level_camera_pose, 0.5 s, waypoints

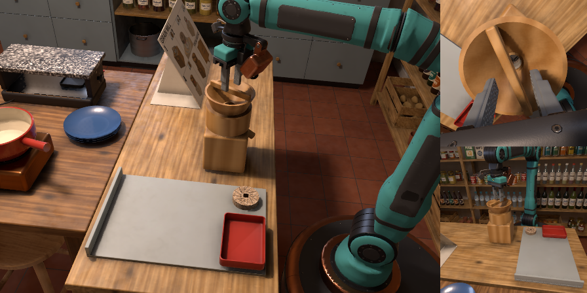R 63 580 971, 0 100 0, 68 0 74, 42. Camera 860, 3 64 77, 100 -5 0
R516645493500600500568500574042

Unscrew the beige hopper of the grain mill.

R516643493500600500593500464042
